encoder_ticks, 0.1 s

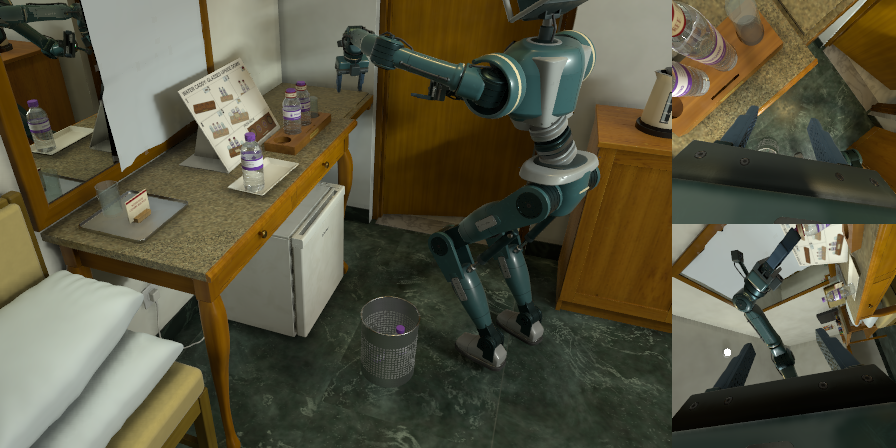R joints 32 29 -50 109 136 -16 16, 447 61 979, 29 92 26, -13 31 -94, 85. L joints 107 32 -111 65 107 -68 4, 637 216 946, 27 -13 -95, -45 -89 0, 70. Torso joints 311. Base. Camera -793 1586 1580, 63 -57 -53, -67 -74 0
2417,2375,1474,3289,3591,1866,2226,85,3269,2408,782,2788,3267,1269,2090,70,311,0,0,2048

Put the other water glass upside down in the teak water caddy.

2420,2377,1471,3293,3589,1869,2228,85,3271,2413,782,2795,3267,1269,2092,70,310,-5,5,2049
